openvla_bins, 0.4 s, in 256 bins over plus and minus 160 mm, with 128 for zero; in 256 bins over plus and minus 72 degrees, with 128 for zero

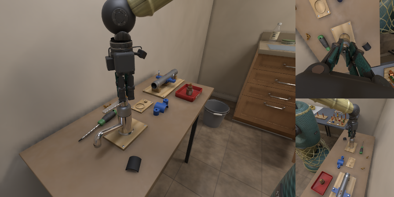R -77 -17 491, -1 85 53, 35 50 -80, 20. Camera 1199, 0 -86 -52

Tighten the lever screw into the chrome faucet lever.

124 125 132 128 63 88 45
